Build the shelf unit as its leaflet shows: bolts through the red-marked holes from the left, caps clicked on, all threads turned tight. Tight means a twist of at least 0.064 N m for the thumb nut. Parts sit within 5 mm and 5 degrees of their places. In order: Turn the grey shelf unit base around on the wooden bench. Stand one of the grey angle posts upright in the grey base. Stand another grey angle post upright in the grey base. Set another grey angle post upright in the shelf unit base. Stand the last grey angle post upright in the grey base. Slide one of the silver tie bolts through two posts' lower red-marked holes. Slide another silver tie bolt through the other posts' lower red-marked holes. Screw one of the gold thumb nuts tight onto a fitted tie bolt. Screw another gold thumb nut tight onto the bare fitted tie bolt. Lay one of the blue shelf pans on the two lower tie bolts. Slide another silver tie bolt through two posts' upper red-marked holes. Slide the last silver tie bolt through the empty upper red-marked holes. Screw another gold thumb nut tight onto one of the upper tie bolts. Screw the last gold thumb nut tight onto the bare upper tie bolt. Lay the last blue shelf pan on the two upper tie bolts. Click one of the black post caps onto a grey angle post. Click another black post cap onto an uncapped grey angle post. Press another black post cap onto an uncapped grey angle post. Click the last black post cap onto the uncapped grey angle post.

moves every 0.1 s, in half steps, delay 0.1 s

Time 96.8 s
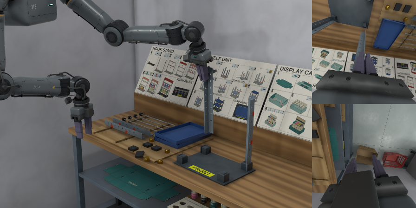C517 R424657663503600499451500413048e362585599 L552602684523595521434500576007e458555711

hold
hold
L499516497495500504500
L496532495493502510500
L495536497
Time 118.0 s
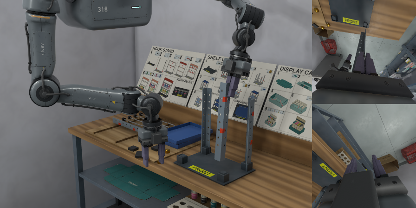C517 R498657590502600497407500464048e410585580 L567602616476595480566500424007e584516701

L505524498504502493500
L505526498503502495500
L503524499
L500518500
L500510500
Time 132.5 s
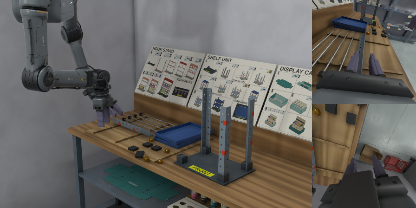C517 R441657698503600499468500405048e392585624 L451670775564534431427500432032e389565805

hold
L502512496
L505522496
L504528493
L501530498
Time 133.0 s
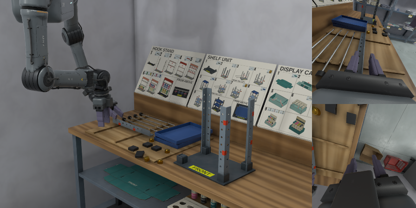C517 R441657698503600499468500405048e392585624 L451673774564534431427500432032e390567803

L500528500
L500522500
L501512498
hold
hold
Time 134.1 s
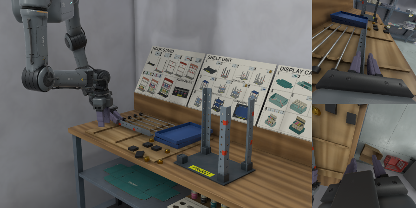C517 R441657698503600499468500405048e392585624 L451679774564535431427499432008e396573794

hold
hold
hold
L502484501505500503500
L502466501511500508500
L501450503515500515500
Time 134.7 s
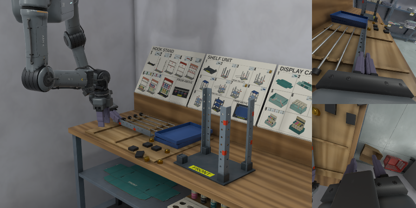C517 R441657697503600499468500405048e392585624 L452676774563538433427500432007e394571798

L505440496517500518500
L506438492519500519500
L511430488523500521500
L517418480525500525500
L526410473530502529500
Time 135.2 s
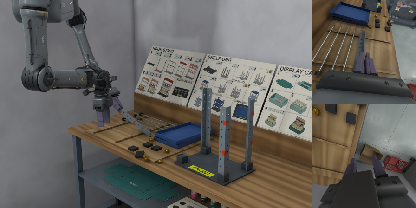C517 R441657698503600499468500405048e392585624 L454657771552566446428500431007e392540826

L530410464532502533500
L535410460531500532500
L536410458528500528500
L535408460524502524500
L533402463521502520500
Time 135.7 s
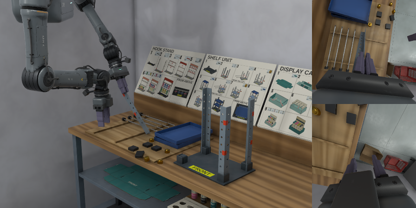C517 R441657698504600499468500405048e392585624 L462634762531589467427499431007e402526833

L523406478517500518500
L511416497512496520500
L483442532510484528500
L455472571509468539500
L436484595508458540500
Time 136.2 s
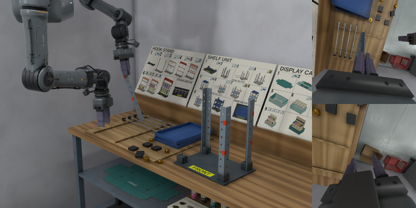C517 R441657698504600499468500405048e392585624 L462613764511598482434494425007e411524832

L427482604510454537500
L424478605514452534500
L425474603516454533500
L429470596518456530500
L434466592520456526500
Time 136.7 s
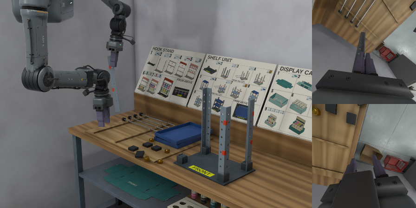C517 R441657698503600499468500405048e392585624 L442607793483598493476489404007e408500836

L447472570518462521500
L469482538514474516500
L485492515509486509500
hold
hold
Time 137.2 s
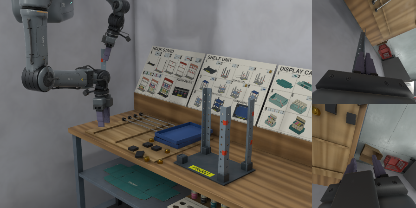C517 R441657698503600499468500405048e392585624 L432602806469595499503500400007e406488836

hold
hold
hold
B502498497
B505495489
B509490478
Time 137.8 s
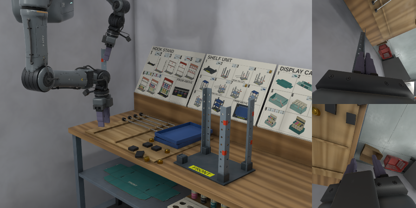C517 R442657696503600499467500406048e392585623 L434602804469595500501500400007e409488835

B514484468
B518479459
B522475450
B525472442
B527468435
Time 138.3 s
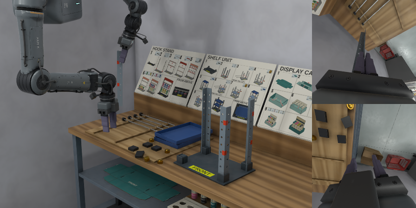C517 R450657677503600499454500411048e391585614 L459602785470595504486500401007e434488822

B529465430
B530463426
B531461423
B532461422
B532461423
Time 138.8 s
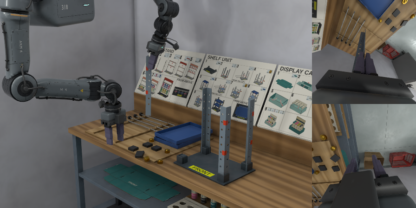C517 R459657638503600498431500428048e384585594 L497602740472595513459500409007e482489783

B531462425
B529464429
B527467434
B525471440
B523474447
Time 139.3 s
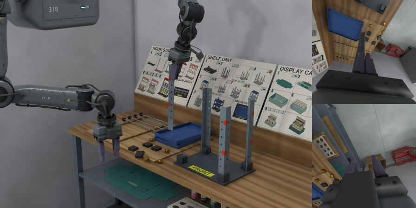C517 R455657596502600497413500452048e370585575 L522602682477595520434500425007e524489721

B519478455
B515483465
B511488475
B506493485
hold
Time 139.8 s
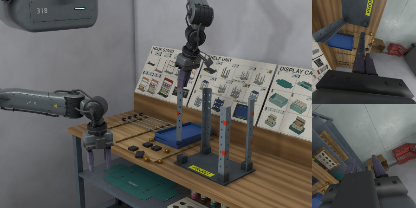C517 R451657580502600497407500462048e363585569 L527602657480595523425500433007e533489697

hold
hold
hold
hold
hold
L501512498498502499500
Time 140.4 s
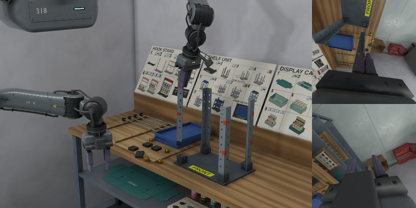C517 R450657580502600497407500463048e363585569 L527602657480595523425500434007e533488696

L503524495496504498500
L501530494496506498500
L503532495496506498500
L502528496
L500520500
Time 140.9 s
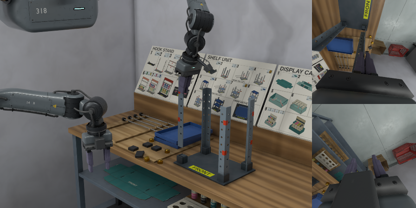C517 R450657580502600497407500463048e363585569 L527609655482596521423499437007e534495695

L499512502
hold
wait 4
L500498500
hold
L500498500
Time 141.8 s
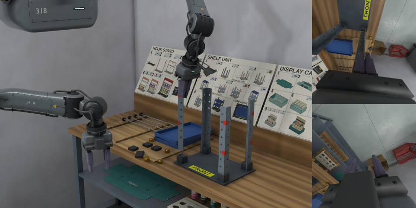C517 R450657580502600497407500463048e363585569 L527611655482596521423499437007e534496695

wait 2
L502508501498500499500
L502518501
L502520501
L500518500
L500516500
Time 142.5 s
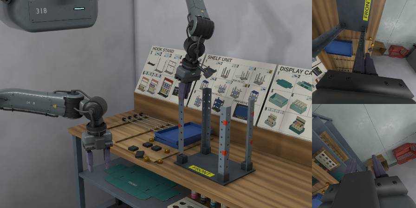C517 R450657580502600497407500463048e363585569 L527614655482596520423499437007e534498695

L500516500
L500516500
L502514501
L500508500
hold
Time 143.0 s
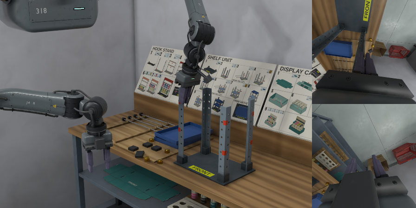C517 R450657580502600497407500463048e363585569 L528619656482596520423499437007e534503695

hold
hold
L500512500
L500524500
L500528500
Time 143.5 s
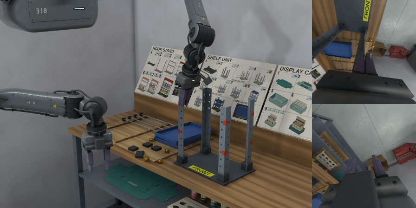C517 R450657580502600497407500463048e363585569 L527621656482596520422499437007e534504695

L500526500
L500516500
hold
hold
L500500500500500500515
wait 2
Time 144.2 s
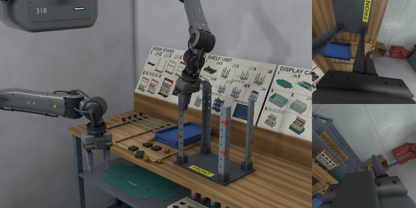C517 R450657580502600497407500463048e363585569 L527626656482596520422499437007e534509695

hold
hold
hold
L502498501
L502486501
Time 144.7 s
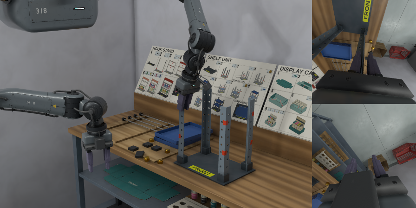C517 R450657580502600497407500463048e363585569 L527626656482596520422499437022e534509695

L501468498
L501448498
L500434500
L499442502
L499460502
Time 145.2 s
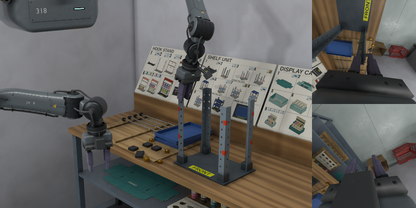C517 R450657580502600497407500463048e363585569 L528613656483596520422499437022e534498695

L498480499
hold
hold
hold
R500488500500490500500 L493494487495502504500
R501474503500480500500 L483486473492502511500
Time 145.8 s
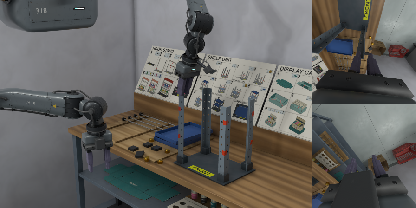C517 R450657580502600497407500463048e363585569 L527610656482596520422499437022e534493695

R503464508501466498500 L468474454485504519500
R505458516501452498482 L457466441482504526500
R507462522499444497500 L451462434481504528500
R510470523499440497500 L450460428478504529500
R508476527499438497500 L448458427477506531500
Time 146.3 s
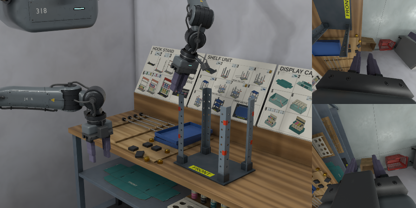C517 R452647583504600498427502432048e361584565 L518602642465593507423476441022e534493695

R511480531499438497500 L450458428477506531500
R509486530499440497500 L452458432477504531500
R511490531499440497500 L456460438480504530500
R511494531496440498500 L465470450486504522500
R511496531496440500500 L478480466490502515500
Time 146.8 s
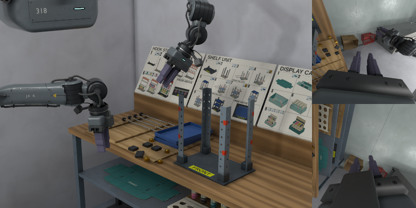C517 R454642592508600500484501401030e364585566 L503590622438578490433441455022e535503694

R511498531497440501500 L489490483494500508500
R511500531497440501500
R511504531496440503500
R511506531496440503500
R511506531496440503500
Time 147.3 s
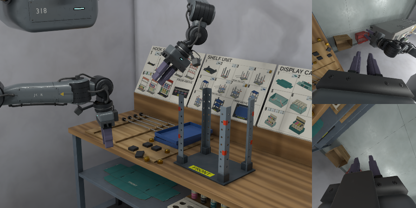C517 R457642600507600500536498407030e369585568 L501588618434575488436436457022e535504694

R511508526496440503500
R512508524498442504500
R508508523498448504500
R504506518498462504500
R503504511499474502500
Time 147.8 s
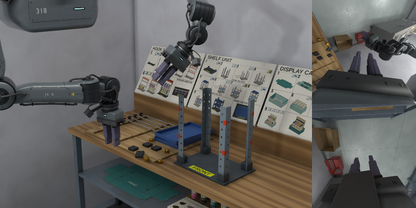C517 R460644608503600500582497443030e378584572 L501588618434575488436437457022e535504694

hold
R500502500500498500500
hold
R500500500
hold
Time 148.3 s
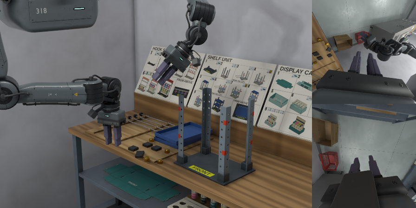C517 R460645609503600500587498450030e379584572 L501588618434575488436437457022e535504694

B499504505
B498512513
B497521523
B496529532
B494536540
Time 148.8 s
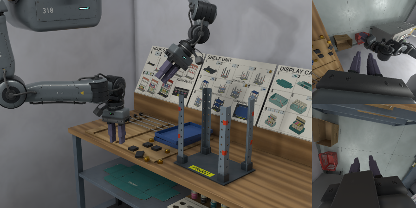C517 R465645616503600500589498455030e384584574 L505588628435575485438437454022e536504702

B493542548
B491548555
B490554561
B489559566
B488562571
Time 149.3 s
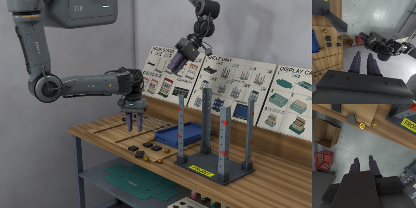C517 R482645653503600501597498477030e414584594 L518588673441575470450436441022e530504756

B487564574
B487566576
B487567577
B487567577
B487566575
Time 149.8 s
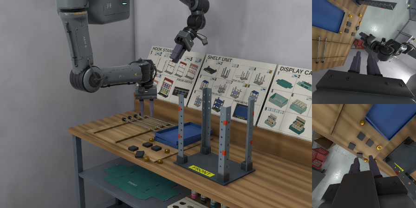C517 R490645697502600502600498503030e437584620 L520588727451575455468437430022e512504803

L498500499 B487564572
B488560568
B489556564
B491551558
B492545552
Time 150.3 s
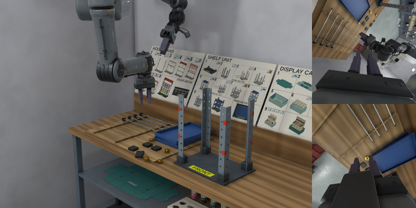C517 R486645743502600502596498529030e456584655 L506588780464575444488436424022e478504852

B493539544
B495532536
B497524528
B498516519
B499508509
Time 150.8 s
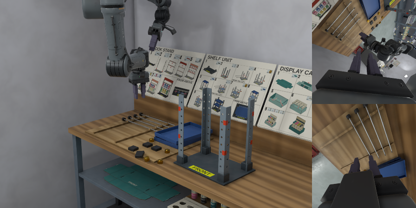C517 R478645767501600502590498543030e462584678 L494588806473575439499437423022e452504876

hold
hold
hold
hold
R500502500 L500502500
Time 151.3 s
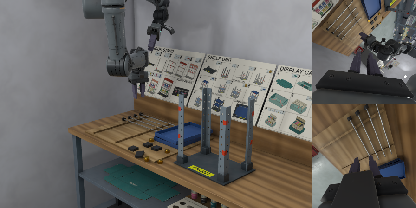C517 R478645768501600502590498544030e462584680 L493588807473575439499437423022e450504878

R500510500e500510500 L500510500e500510500
R500526500e500526500 L500524500e500524500
R500540500e500538500 L498540499e500540500
R500548500e504542500 L500550500e500548500
R501550498e504542500 L500550500e503550499
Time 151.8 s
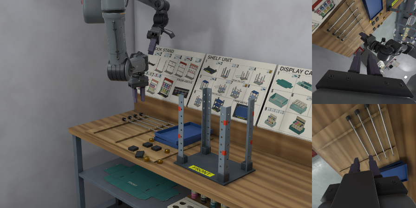C517 R478652768501600502590498544030e462589680 L492595807473575439499437423022e450510878

R500546500e503542499 L503544499e500544500
R500540500e498540499 L500540500e500540500
R500538500e498540499 L500538500e500538500
R500538500e500540500 L500538500e500538500
R500530500e496540500 L500532500e497532501
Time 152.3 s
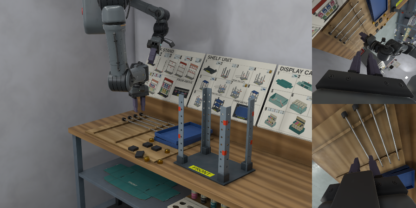C517 R478664768501600502590498544030e463601680 L493607807473575439499437423022e450522878

R500516500e493530501 Le497518501
L500504500
hold
hold
hold
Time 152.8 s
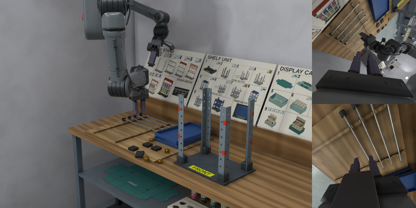C517 R478667768501600502590498544030e462607680 L493610807473575439499437423022e450527878

R498502504500494500500
R499502506497484501500 L500500500
R500506509497472501500
R499510511497466501500
R499522506497468501500
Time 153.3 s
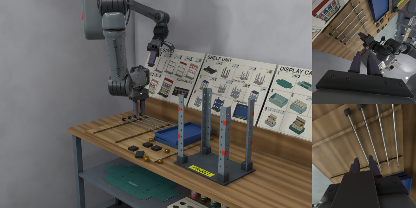C517 R478669770501600501580499560030e463606683 L493610807473575439499437423022e450527878

R500532504497476501500
R501536503500488500500
R502530501
R501518498
hold
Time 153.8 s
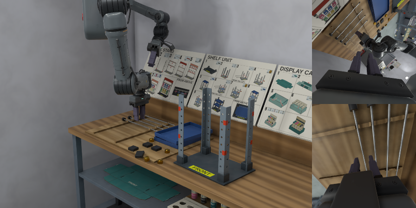C517 R478676771500600500573500568030e468606685 L493610807473575439499437423022e450527878

hold
hold
R496512500499500502500
R495524502
R496530503
R497530501
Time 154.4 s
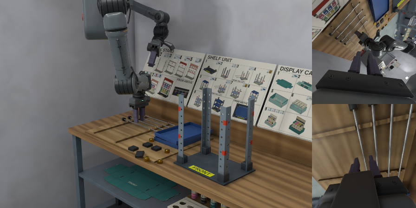C517 R477679771500600500573500568030e469605686 L493610807473575439499437423022e450527878

R498526499500498500500
R500522500
R502512501
hold
R500500500
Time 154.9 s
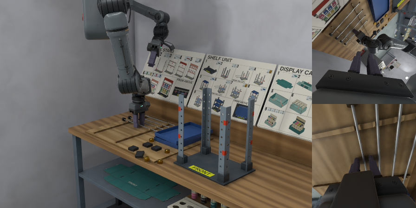C517 R477686771500600500572500569030e472605687 L493610807473575439499437423022e450527878

hold
R500500500500500500470
hold
R500500500
hold
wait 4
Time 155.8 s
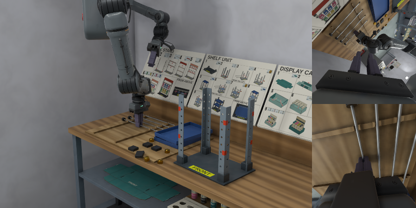C517 R477686771500600500573500569005e472605687 L493610807473575439499437423022e450527878

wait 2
R500482500 L506504492497492496500
R501460498 L517512482492482494520
R505438496504498497500 L534534457487470491500
R516428483506496494500 L552552432483458489500
R547440455508494484500 L556564414482452486500
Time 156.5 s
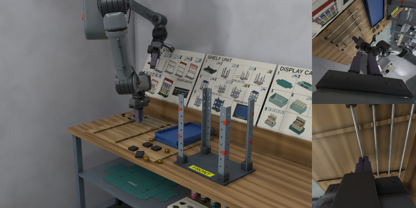C517 R478675770501600502572498570005e467606682 L498615800488571431509431428022e449528878

R575458431513490475500 L554568411479448484500
R593466418513488475500 L548568405476446481500
R597468423514488478500 L540564408474446477500e474602473
R598470430513490480500 L530560418473448474500
R603470433512490481500 L521554425472450472500
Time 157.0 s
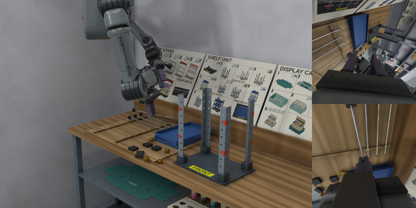C517 R497664753519597514563477574005e480604660 L510632778530554422524416451042e445548874

R603468437513488484500 L510546433469452468500
R605466442513490489500 L502538440469454468500
R609466451514490491500 L497530451469458468500
R611466461514490494500 L493522462471462469500
R611464475514492499500 L492512477478472477500
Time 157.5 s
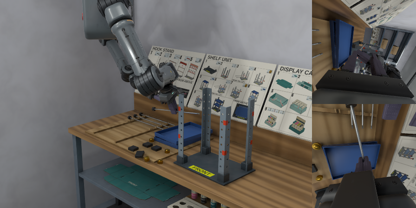C517 R530654736530591529550459576005e497589635 L513644760575514436509401490042e425584847

R601466485515494501500 L494504490485482485500
R578472498514498503500
R549482501510500503500 L500502500496498498500
R520492504506500501500
R506498501 L500500500
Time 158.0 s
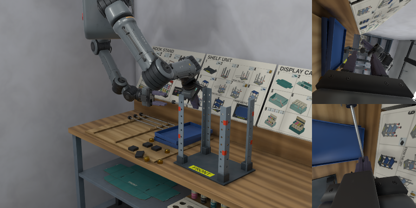C517 R550647733528587540548451573005e502585633 L512645758583500444500400500042e422588839

R500500500
hold
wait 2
L501500498
hold
L501502498
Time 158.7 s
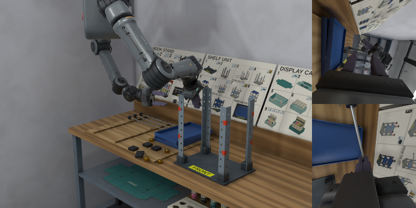C517 R551647733528587541548450572005e502585633 L512645757583500444500400500042e422588839

hold
L500500500
hold
L509500496
L524500485500498500500
L536500478
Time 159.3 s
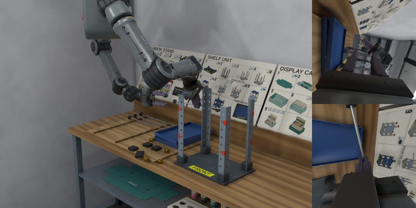C517 R551647733528587541548450572005e502585633 L514645757583500444500400500042e423590838

L540500476
L536500478
L531500480
L521500486
L510500494
